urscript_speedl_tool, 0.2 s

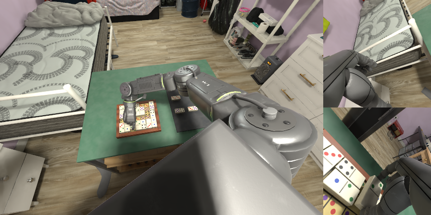R -159 634 307, -18 98 -3, 15 -1 -99, 38, tips 13 5 104, 13 73 106, 6 38 53, -9 35 47, -19 35 42. L -515 282 35, 0 100 0, 57 0 -82, 81, tips 13 10 103, 18 -89 104, 3 -90 105, -11 -90 102, -24 -88 86. Base. Head -35 57. Camera 1416, 0 84 55, 100 0 0

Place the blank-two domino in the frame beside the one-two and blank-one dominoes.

speedl(in_tool([-0.007, 0.001, 0.003, 0.02, -0.01, -0.02]), a=5) # right
rq_move(184) # right
set_thumb([0.000, 0.000, 0.000]) # right
set_index([0.000, 0.000, 0.000]) # right
set_middle([0.000, 0.000, 0.000]) # right
set_ring([0.000, 0.000, 0.000]) # right
set_little([0.000, 0.000, 0.000]) # right
speedl(in_tool([0.000, 0.000, 0.000, 0.00, 0.00, 0.00]), a=5) # left
rq_move(0) # left
set_thumb([0.000, 0.000, 0.000]) # left
set_index([0.000, 0.000, 0.000]) # left
set_middle([0.000, 0.000, 0.000]) # left
set_ring([0.000, 0.000, 0.000]) # left
set_little([0.000, 0.000, 0.000]) # left
set_base([0.000, 0.000, 0.00])
set_head([0.00, 0.00])
